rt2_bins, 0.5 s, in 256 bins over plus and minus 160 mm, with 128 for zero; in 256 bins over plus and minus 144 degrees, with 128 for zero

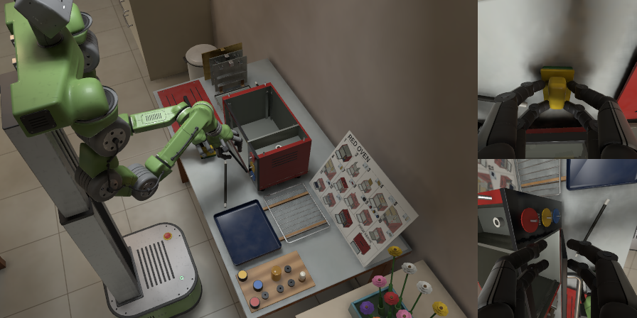R 488 -55 218, 39 0 -92, -92 0 -39, 30, tips 18 -23 147, 18 23 147, -18 22 146, -18 -23 147. L 437 156 29, 30 -5 -95, 14 99 0, 34, tips 18 23 147, 18 -27 147, -18 -18 146, -18 17 146. Base. Camera 163 -1070 1442, 21 60 -77, 93 -38 -5

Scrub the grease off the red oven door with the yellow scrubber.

0 128 128 128 128 128 128 194 128 128 128 128 128 128 128 128 128 128 128 128 123 130 144 128 128 128 217 128 129 129 128 127 129 128 127 130 128 129 130 128 128 128
